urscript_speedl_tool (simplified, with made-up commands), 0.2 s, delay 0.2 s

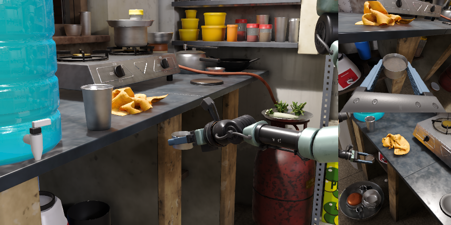R 37 318 1045, -53 34 77, 82 0 57, 62. Camera 1107, 0 22 98, 100 0 0

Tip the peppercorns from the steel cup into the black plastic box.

speedl(in_tool([-0.092, 0.000, 0.033, 0.00, 0.00, 0.00]), a=5)
rq_move(112)
